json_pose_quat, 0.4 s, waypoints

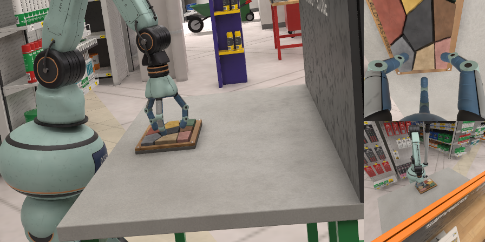R 290 -118 59, 1 0 -100, 82 -57 1, 72, tips 0 -45 147, 40 24 148, -35 20 146. Base. Camera 574 -1773 485, -14 96 -24, 99 11 -13
{"arm": {"position": [0.290, -0.118, 0.059], "rotation": [0.004, 0.886, 0.464, 0.004], "gripper": 0.072, "thumb": [0.000, -0.045, 0.147], "index": [0.040, 0.024, 0.148], "middle": [-0.035, 0.020, 0.146]}, "base": [0.000, 0.000, 0.000]}

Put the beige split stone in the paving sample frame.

{"arm": {"position": [0.290, -0.048, 0.086], "rotation": [0.004, 0.886, 0.464, 0.003], "gripper": 0.067, "thumb": [0.000, -0.042, 0.146], "index": [0.037, 0.021, 0.147]}}
